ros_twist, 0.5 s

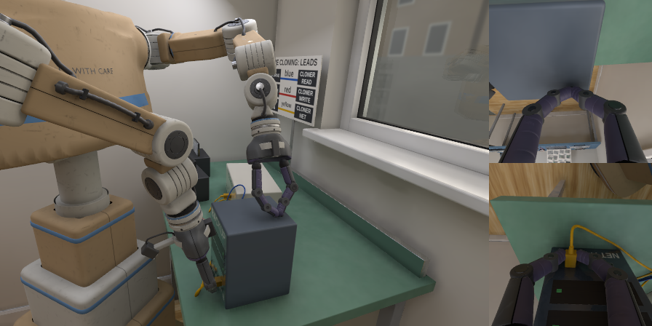R 427 -57 47, 20 20 -96, -69 72 1, 10, tips 0 -13 145, 0 13 146. L 522 35 185, 31 -31 -90, 72 69 1, 0, tips 0 7 144, 0 -3 145. Base. Camera 652 -433 446, -37 87 -33, 91 41 4

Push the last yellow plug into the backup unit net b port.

right_twist: {linear: {x: -0.019, y: -0.018, z: 0.116}, angular: {x: 0.00, y: 0.00, z: 0.00}}
right_gripper: {position: 0.018}
right_thumb: {thumb_x: 0.000, thumb_y: -0.035, thumb_z: 0.011}
right_index: {index_x: 0.000, index_y: 0.046, index_z: 0.020}
left_twist: {linear: {x: -0.006, y: -0.001, z: 0.093}, angular: {x: -0.08, y: 0.06, z: 0.03}}
left_gripper: {position: 0.027}
left_thumb: {thumb_x: 0.000, thumb_y: 0.069, thumb_z: 0.024}
left_index: {index_x: 0.000, index_y: -0.093, index_z: 0.041}
cmd_vel: {linear: {x: 0.000, y: 0.000}, angular: {z: 0.000}}
